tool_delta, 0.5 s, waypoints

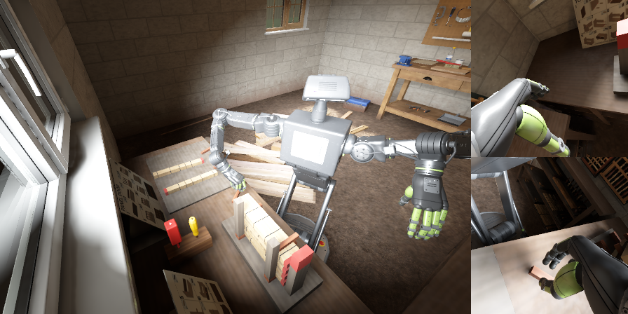R -18 850 871, 0 100 -1, 93 -1 -38, 23, tips 15 28 124, 24 66 126, 6 66 125, -10 40 66, -21 39 59. L 490 534 408, 0 100 0, 32 0 95, 96, tips 15 12 123, 21 -106 124, 4 -106 125, -13 -107 122, -28 -104 102. Base. Camera 896, -2 59 81, 100 3 0

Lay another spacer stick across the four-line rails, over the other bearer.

R500500524500500500499t500500500i500500500m500500500r500500499l500500500 L500500500500500500500 B500500500
